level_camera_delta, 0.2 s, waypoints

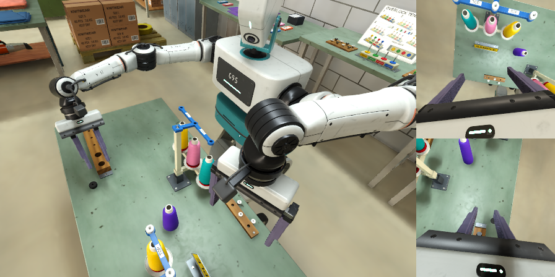R -342 621 496, 25 91 -33, -81 1 -59, 48. L 98 451 221, 0 100 0, -79 0 61, 128. Base. Camera 1499, 4 70 71, 100 -6 0

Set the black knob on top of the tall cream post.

R475530494495518498500 L500500500 B500500500
